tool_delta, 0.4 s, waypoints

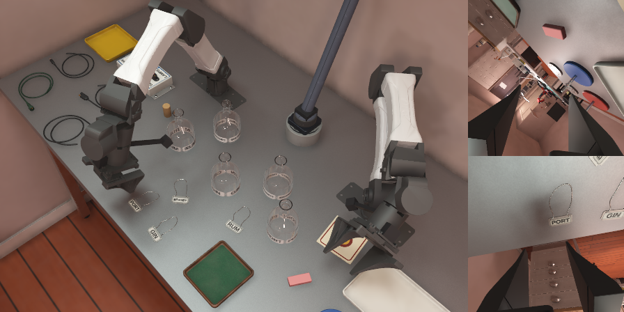R -272 950 664, -29 93 -24, 66 1 -75, 60. L 220 912 437, -64 44 -63, 75 54 -38, 75. Camera 1819, 0 79 62, 100 0 0

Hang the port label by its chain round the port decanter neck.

R508529533501502502501
